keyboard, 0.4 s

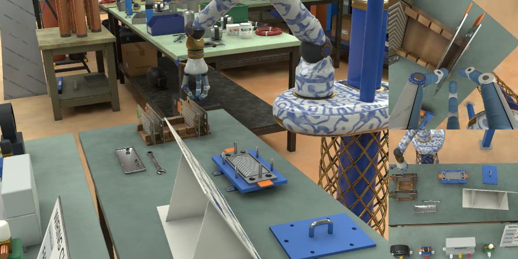R -16 570 1762, -1 100 0, 94 1 35, 24, tips 0 -20 147, 17 10 147, -17 10 147. Base. Camera 703, -2 37 93, 100 5 0

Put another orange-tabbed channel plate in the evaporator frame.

> d1 f11 s2 x11 thumb 0 7 -3 index -9 -4 -5 middle 9 -4 -5
